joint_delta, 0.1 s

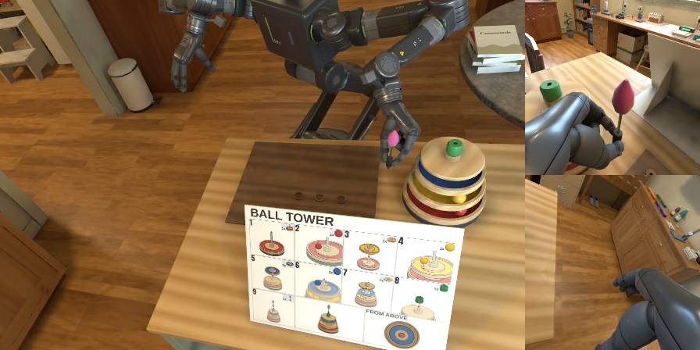R joints 123 12 -81 92 77 -97 79, 502 38 262, 0 0 -100, 100 0 0, 96, tips 15 -12 123, 21 106 124, 4 106 125, -13 107 122, -28 104 102. L joints 68 118 -58 117 55 -65 127, 367 652 181, 63 10 -77, 15 -99 0, 1, tips 15 -36 124, 16 -60 125, 6 -44 64, -10 -41 57, -21 -40 52. Torso joints 181. Base. Camera 933 1018 885, -34 -60 -73, -74 65 -19

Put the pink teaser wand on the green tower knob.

L518565524492568498441499t501489496i502510496m500499499r499499499l500499499 B500500500
